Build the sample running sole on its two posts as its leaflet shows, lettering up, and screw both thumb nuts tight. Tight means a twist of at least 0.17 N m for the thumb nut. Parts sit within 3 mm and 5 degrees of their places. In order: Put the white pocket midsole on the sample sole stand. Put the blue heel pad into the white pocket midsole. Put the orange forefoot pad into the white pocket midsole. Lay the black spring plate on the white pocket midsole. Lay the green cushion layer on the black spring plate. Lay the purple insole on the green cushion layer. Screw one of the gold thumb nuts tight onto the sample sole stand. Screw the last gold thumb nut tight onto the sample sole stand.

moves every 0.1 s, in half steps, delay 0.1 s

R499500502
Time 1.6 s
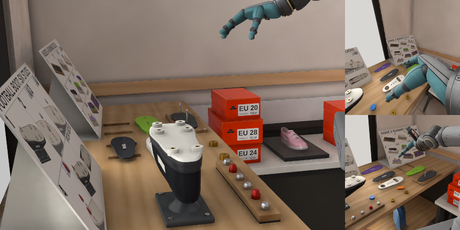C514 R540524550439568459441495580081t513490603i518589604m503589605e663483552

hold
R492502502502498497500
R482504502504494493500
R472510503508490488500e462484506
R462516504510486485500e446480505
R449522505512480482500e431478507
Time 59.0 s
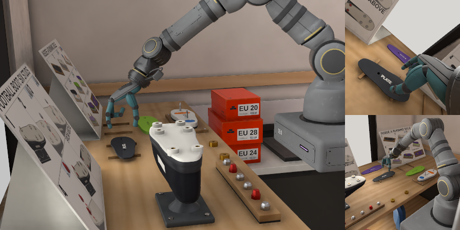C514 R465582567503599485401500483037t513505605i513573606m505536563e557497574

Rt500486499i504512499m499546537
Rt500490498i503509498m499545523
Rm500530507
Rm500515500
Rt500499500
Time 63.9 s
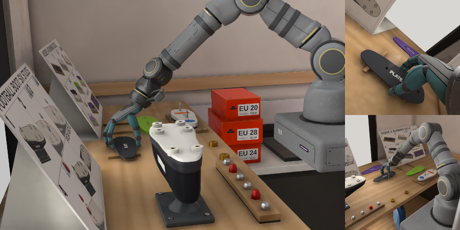C514 R466596565503599485401500483056t512501605i518568605m503572605e552502578

R519452529
R528446545
R539442564
R548442580
R558448591t503528498
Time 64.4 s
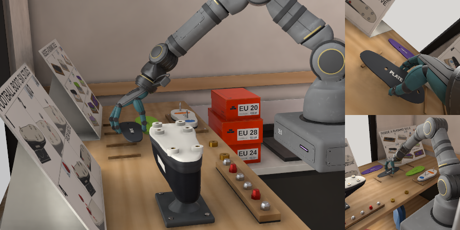C514 R470585573502599485401500483056t512501605i518568605m503571605e559495580

R563454597
R566464600
R565474602
R565488605e530490520
R567498606e523496523
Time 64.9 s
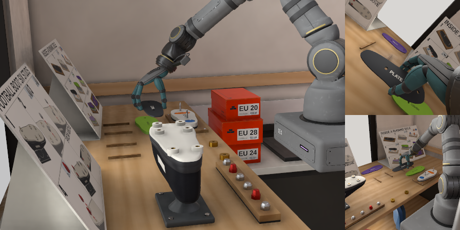C514 R485576595502599485401500483056t513501605i518568605m503571605e571488586

R567506606
R565512605
R559514596
R554514586
R543510569
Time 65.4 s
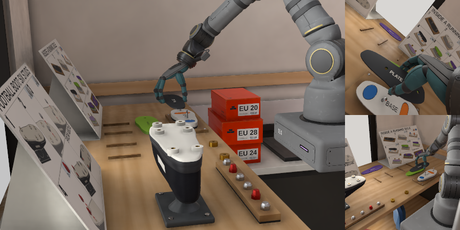C514 R500577618502599484402500483056t513501605i518568605m503571605e575489592

R534510554
R520504532
R508502513
hold
hold
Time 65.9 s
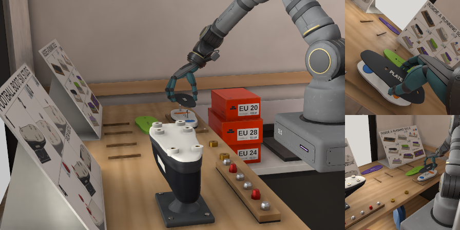C514 R507579629503599484402500483056t513501605i518568605m503571605e577490597

hold
R498500499
R498504499
R498510499
R498512499498498499500
R498512499
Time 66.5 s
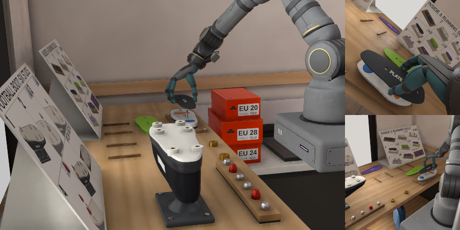C514 R507580629503599484401500483056t513501605i518568605m503571605e576491597

R500512500
R500514500
R500514500
R498512499
R498508499
